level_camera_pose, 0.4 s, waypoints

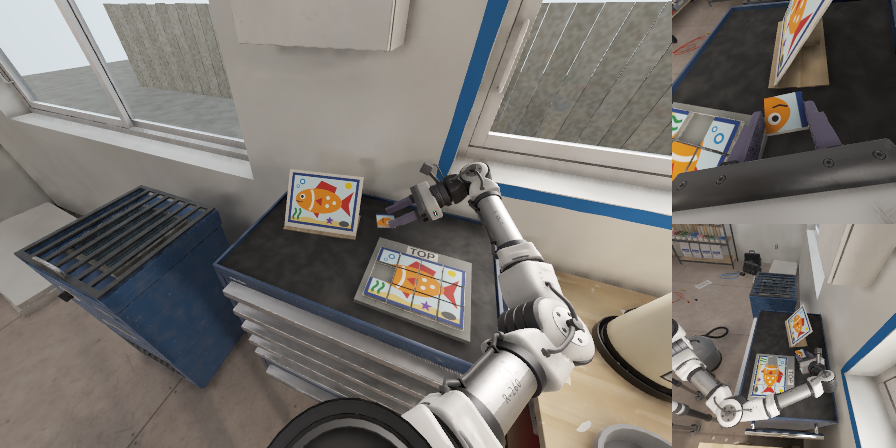R 157 442 532, -84 55 2, 2 -1 100, 49. Base. Camera 1468, 0 66 75, 100 0 0
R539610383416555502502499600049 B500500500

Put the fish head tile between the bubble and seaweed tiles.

R536610366425555464456499590039
